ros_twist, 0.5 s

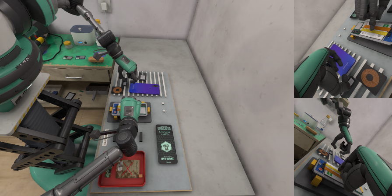R 410 32 59, -1 64 -77, 1 77 64, 0, tips 21 44 80, 17 47 124, 6 44 74, -10 40 66, -22 39 60. L 402 193 56, 1 -1 -100, -90 43 -2, 13, tips 18 -27 107, 18 -66 108, 6 -43 74, -9 -40 65, -21 -39 60. Base. Camera 457 -335 538, 6 65 -75, 100 -2 6

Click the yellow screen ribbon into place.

right_twist: {linear: {x: 0.000, y: 0.000, z: 0.000}, angular: {x: 0.00, y: 0.00, z: 0.00}}
right_gripper: {position: 0.000}
right_thumb: {thumb_x: 0.000, thumb_y: 0.000, thumb_z: 0.000}
right_index: {index_x: 0.000, index_y: 0.000, index_z: 0.000}
right_middle: {middle_x: 0.000, middle_y: 0.000, middle_z: 0.000}
right_ring: {ring_x: 0.000, ring_y: 0.000, ring_z: 0.000}
right_little: {little_x: 0.000, little_y: 0.000, little_z: 0.000}
left_twist: {linear: {x: -0.035, y: 0.093, z: -0.018}, angular: {x: 0.01, y: 0.03, z: 0.70}}
left_gripper: {position: 0.013}
left_thumb: {thumb_x: 0.000, thumb_y: 0.000, thumb_z: 0.000}
left_index: {index_x: 0.000, index_y: 0.000, index_z: 0.000}
left_middle: {middle_x: 0.000, middle_y: 0.000, middle_z: 0.000}
left_ring: {ring_x: 0.000, ring_y: 0.000, ring_z: 0.000}
left_little: {little_x: 0.000, little_y: 0.000, little_z: 0.000}
cmd_vel: {linear: {x: 0.000, y: 0.000}, angular: {z: 0.000}}
